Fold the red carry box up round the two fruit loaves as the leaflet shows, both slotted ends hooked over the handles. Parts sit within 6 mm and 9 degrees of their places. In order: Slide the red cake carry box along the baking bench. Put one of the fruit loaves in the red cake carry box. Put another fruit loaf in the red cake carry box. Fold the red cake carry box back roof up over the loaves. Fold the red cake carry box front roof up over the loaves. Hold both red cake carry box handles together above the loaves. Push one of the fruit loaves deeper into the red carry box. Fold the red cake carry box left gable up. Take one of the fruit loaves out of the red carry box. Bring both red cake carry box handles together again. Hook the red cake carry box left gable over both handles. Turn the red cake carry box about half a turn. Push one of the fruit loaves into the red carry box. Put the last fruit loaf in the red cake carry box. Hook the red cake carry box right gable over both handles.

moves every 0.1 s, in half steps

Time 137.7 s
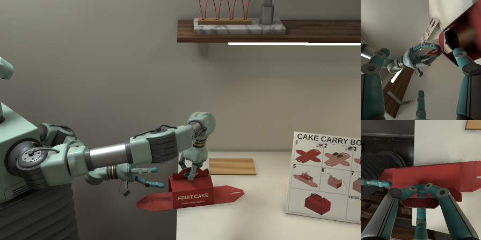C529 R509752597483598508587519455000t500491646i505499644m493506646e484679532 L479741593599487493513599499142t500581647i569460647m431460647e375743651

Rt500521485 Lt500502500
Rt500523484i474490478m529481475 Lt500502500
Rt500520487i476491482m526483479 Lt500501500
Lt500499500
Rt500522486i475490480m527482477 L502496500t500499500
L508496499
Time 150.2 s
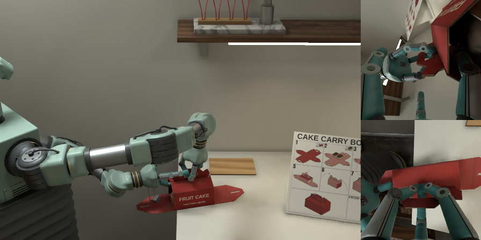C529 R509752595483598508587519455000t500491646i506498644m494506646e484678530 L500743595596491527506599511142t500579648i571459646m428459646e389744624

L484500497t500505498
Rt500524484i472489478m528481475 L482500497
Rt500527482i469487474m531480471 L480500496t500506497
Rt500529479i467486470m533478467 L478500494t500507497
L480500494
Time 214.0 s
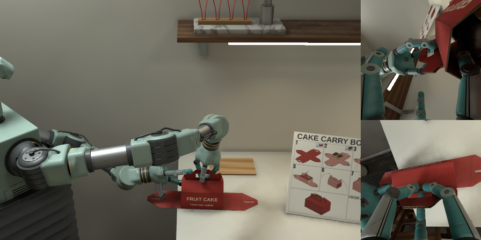C529 R521751592486598513568519429009t500487647i511506647m489506646e485680531 L508741595598482500518598507142t500582647i571459646m428459646e390739631

L464494493483528509500e482486557
R496498496 L477494482481532511500e493478544
R496498494 L496494478481534511500e504472528
Ri497503499 L510494477481534511500e511472513
R496498496 L523494482483530511500
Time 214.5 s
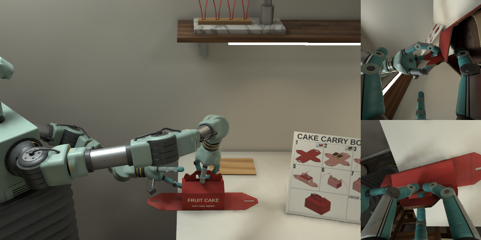C529 R522751592486598513568519429010t500487647i511507647m489508647e485680530 L505741592597487481511599492142t500582647i571459646m428459646e388736640

R494498498m505495498 L531496486485526511500
R494498498 L533496488489520509500
Rm505494498 L531500492
Rm504493497 L525500494t500501499
Ri495503499 L517500493500502502500
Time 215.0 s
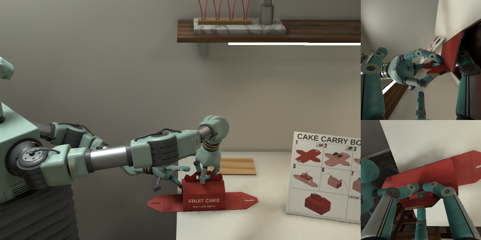C529 R522751591486598513568519429010t500487647i512506647m489508647e485680529 L512741589595491469504599484142t500581647i571459646m428459646e392733635

L508502495
L502502496
Rm504493497 L498504498
Ri494503499 L494506500t500503499
L490506499
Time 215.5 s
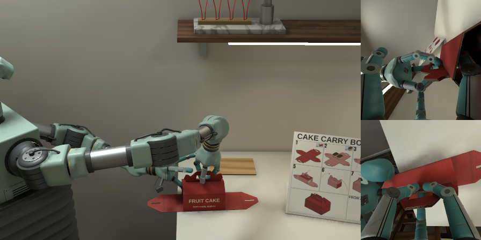C529 R522751591486598513568519429010t500487647i512506647m489507647e485680529 L514743588595492469503599484142t500580647i571459646m428459646e394732633

Rm503493497 L488504501
L484502501t500505498
Ri494503498 L482500501
Rm504492497 L480500500t500506497
Ri494504498 L478498500t500507497
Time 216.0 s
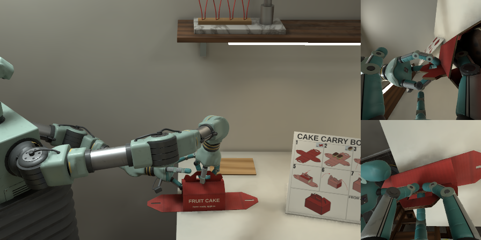C529 R522751591486598513568519429010t500487647i512506647m489507647e485680529 L512743588595492469504599484142t500579647i571459646m428459646e392734634

L478498500
Ri494504499m504493497 L476498500t500508497
L478500502t500508497
L478500502t500508497
L482500503t500508497
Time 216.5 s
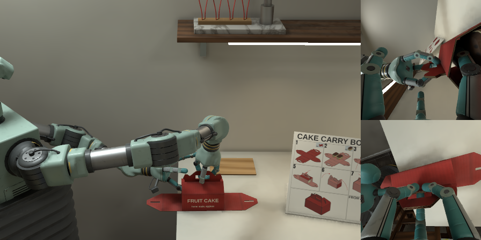C529 R521751591486598513568519429009t500487647i511505646m488506647e485680529 L509743588595491469504599484142t500581647i571459646m428459646e390735637

Ri495505499 L484500503
Rm505494497
Ri495506499
hold
hold
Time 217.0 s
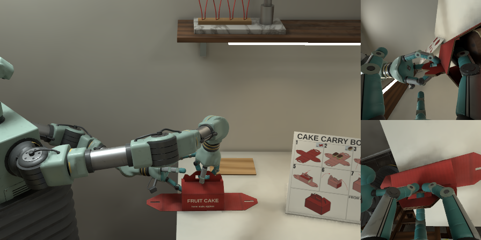C529 R521751591486598513568519429009t500487647i510505646m488506647e485680529 L508743588595491469504599484142t500582647i571459646m428459646e390735638

hold
Rm506495497 L494500502
Ri496507499 L496498502
R496498500 L498494502t500508496
Rm506495496 L500492504
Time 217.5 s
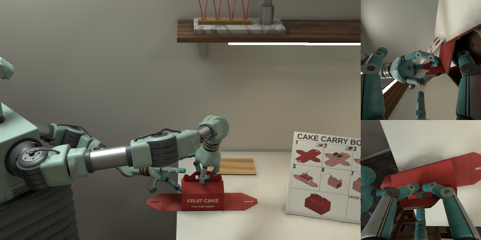C529 R521751591486598513568519429009t500487647i511506646m488506647e485680529 L508743588595491469504599483142t500582647i571459646m428459646e390735638

L498490504t500507497
Rm506494496 L496490504
Ri496506500 L486490503502498500500
Rm507494497 L474492502504494498500t500504498
L460494501504490498500t500503499
